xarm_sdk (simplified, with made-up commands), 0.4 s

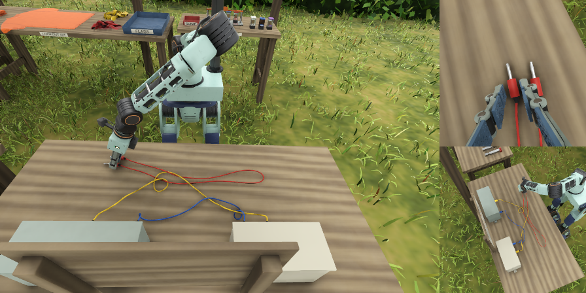R 409 -285 32, -7 -42 -90, -99 15 0, 27. Base. Camera 985 44 697, -69 10 -71, 8 99 6
arm.set_servo_cartesian([408.9, -284.8, 32.3, 179.8, -25.3, -98.6])
arm.set_gripper_position(164)
base.move(0.0, 0.0, 0.0)

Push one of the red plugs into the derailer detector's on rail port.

arm.set_servo_cartesian([408.8, -284.4, 24.5, 179.9, -25.2, -98.6])
